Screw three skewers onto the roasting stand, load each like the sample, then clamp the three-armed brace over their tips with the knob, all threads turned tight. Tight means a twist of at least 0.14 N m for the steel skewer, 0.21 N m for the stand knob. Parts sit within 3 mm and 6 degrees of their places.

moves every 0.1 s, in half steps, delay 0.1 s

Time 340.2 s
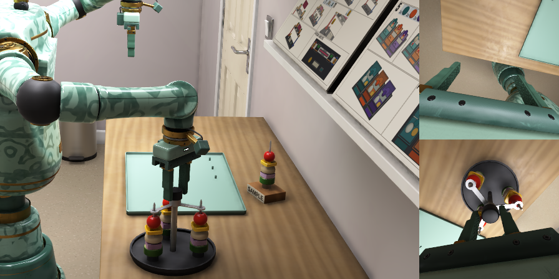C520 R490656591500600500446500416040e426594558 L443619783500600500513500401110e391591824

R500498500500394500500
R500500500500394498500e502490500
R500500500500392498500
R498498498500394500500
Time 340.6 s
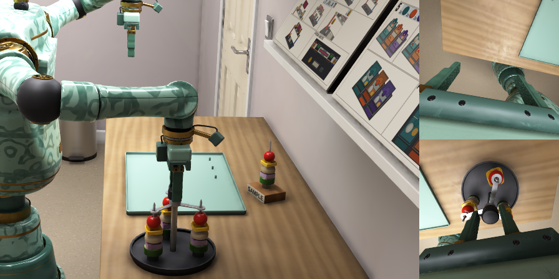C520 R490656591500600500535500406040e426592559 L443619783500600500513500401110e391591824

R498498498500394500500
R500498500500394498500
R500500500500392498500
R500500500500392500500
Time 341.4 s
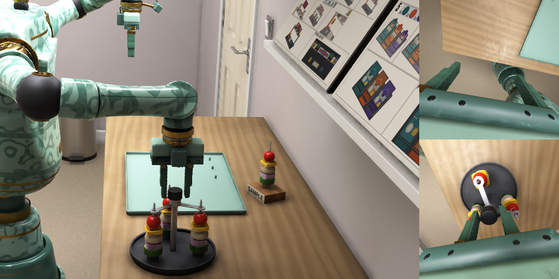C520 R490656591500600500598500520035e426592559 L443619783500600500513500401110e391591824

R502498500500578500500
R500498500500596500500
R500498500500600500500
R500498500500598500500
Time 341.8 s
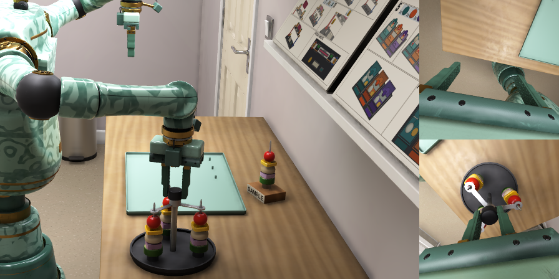C520 R490656591500600500596500472031e426592559 L443619783500600500513500401110e391591824

R498498500500598500500
R498498502500598502500
R498498502500600502500
R498498502500598500500
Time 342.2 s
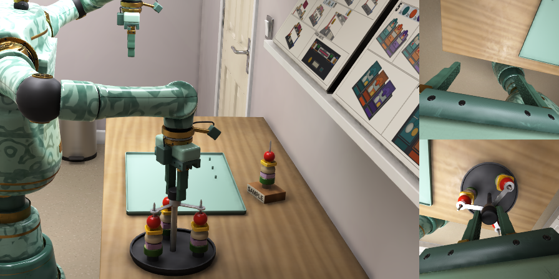C520 R490656590500600500551500414031e426593558 L443619783500600500513500401110e391591824

R496498502502598500500e502498500
R496498504502598500500
R496498504502598502500
R496498504502598502500
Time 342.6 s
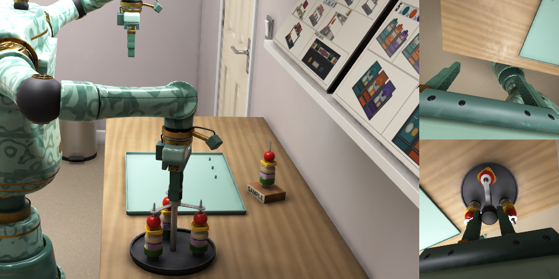C520 R490656590500600500478500402031e426593558 L443619782500600500513500401110e391591824

R496498506502596500500
R496498506502598500500
R498498506502598500500
R498498506502598500500
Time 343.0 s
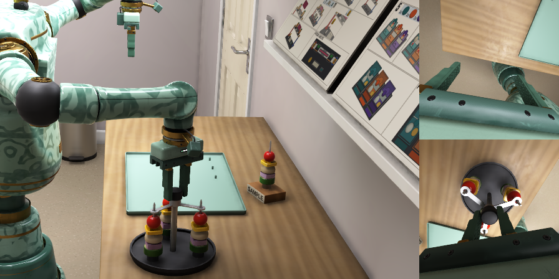C520 R490656590500600499417500444031e426595558 L443619782500600500513500401110e391591824

R499498508502598500500
R499498508502598500500e504498502
R501500508502590500500
R501500508502556500500
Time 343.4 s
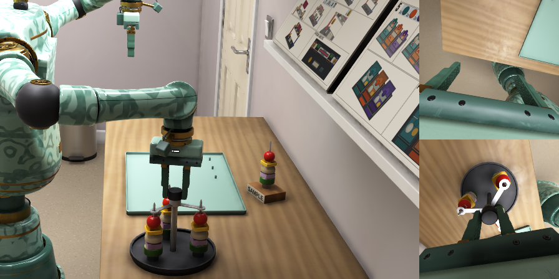C520 R490656590500600499401500516031e425595558 L443619782500600500513500401110e391591824

R501498508502520500500
hold
hold
R500500506502508500500
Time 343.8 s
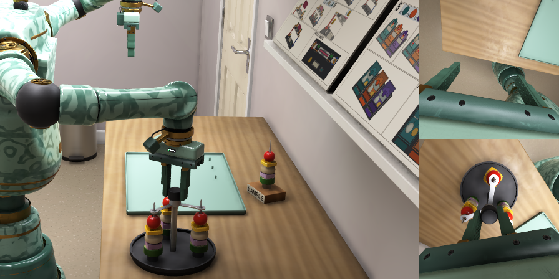C520 R490656590500600499409500540031e426595558 L443619782500600500513500401110e391591824

R500500506502518500500
hold
hold
hold
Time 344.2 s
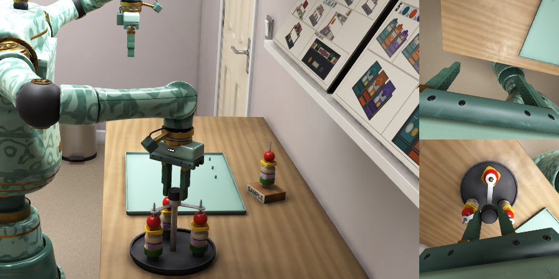C520 R490656590500600500412500548031e426595558 L443619783500600500513500401110e391591824

R500500504500510500500
R500500504500518500500
R500500502502514500500
hold
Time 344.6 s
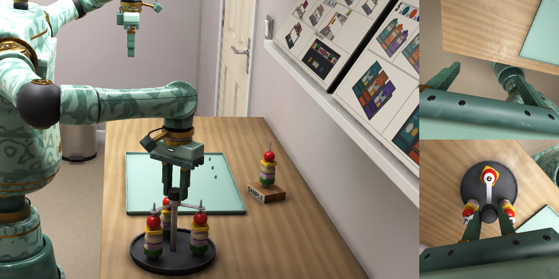C520 R490656590500600499416500554031e426596558 L443619783500600500514500401110e391591824

hold
R498500502500510500500
R498500502500518500500
R498500500500512500500
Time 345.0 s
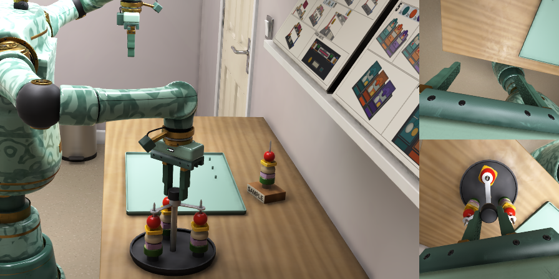C520 R490656591500600500418500558031e426596558 L443619783500600500513500401110e391591824

hold
hold
R498500500500512502500
R498500500500520502490
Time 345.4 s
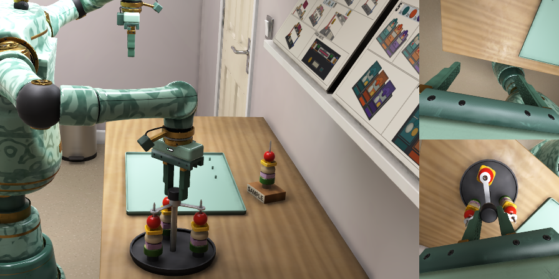C520 R490656591500600500421500562031e426596558 L443619783500600500513500401110e391591824

R498500500500516500500
hold
hold
hold
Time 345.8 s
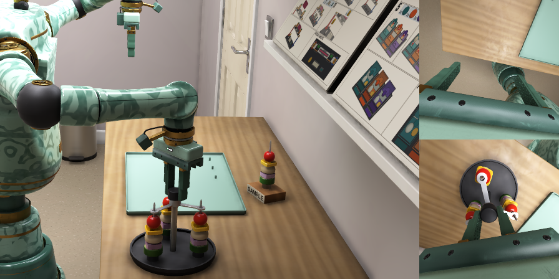C520 R490656591500600500427500569031e426596558 L443619783500600500513500401110e391591824

hold
R496500500500512500500
R496500500500520500500
hold
hold
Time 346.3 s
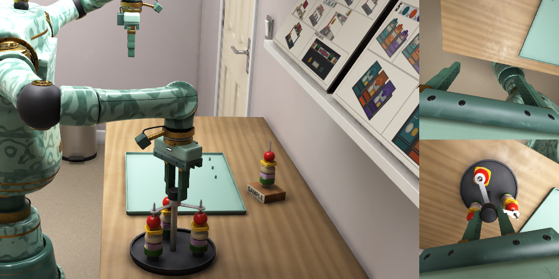C520 R490656591500600500433500574031e426596558 L443619783500600500513500401110e391591824

hold
R498498500500500500500
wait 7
R498498500500500500515
R498498500500500500512
hold
R500500500
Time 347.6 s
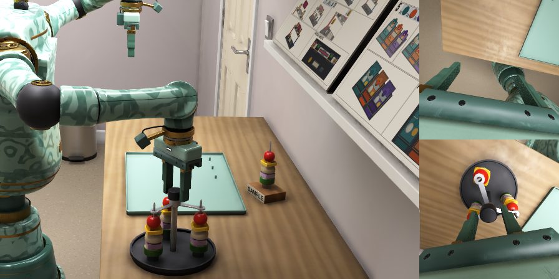C520 R490656591500600500433500574042e426596558 L443619783500600500513500401110e391590824

hold
hold
R498494500
R494474498500504500500
R482454497500504502512
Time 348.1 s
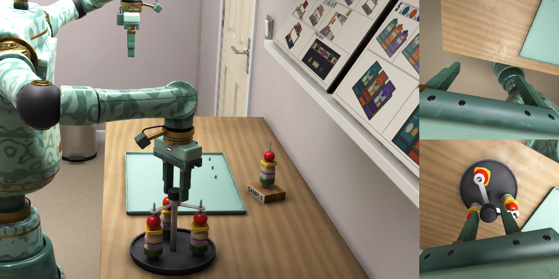C520 R490656591500600500433500574042e426596558 L443619783500600500513500401110e391591824

R444460496
R407478490500500500518
R391484485
R389486485500500502510
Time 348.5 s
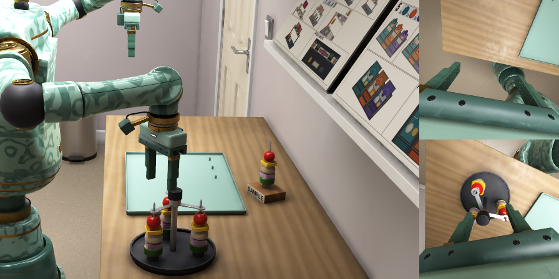C520 R479648590500600500434500575065e416596554 L444619783499600500513500401110e391591824

R391488487500500502500
R397490489500500502505
R417490491e422516495
R441494494e446514498
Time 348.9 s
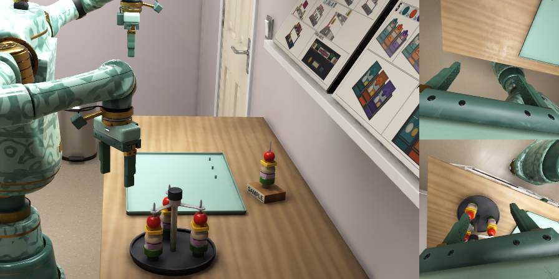C520 R455646587501600500434500575080e394598550 L443619783499600500513500401110e391591824

R472496496e472508500
hold
hold
hold
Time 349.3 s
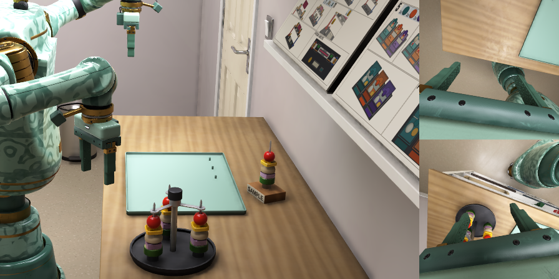C520 R448645586500600500434500575080e386600550 L443619783500600500513500401110e391591824

R498500500
hold
hold
hold
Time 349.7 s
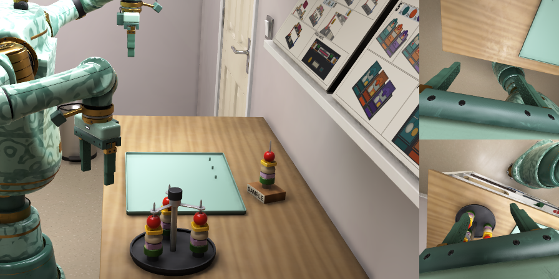C520 R448645586500600500434500575080e386600550 L443619783500600500513500401110e391591824

hold
hold
hold
hold
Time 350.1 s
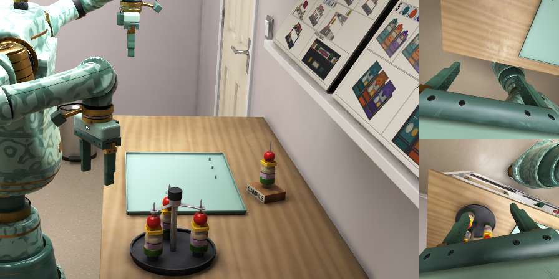C520 R448645586499600500434500575080e386600550 L443619783500600500513500401110e391591824

done
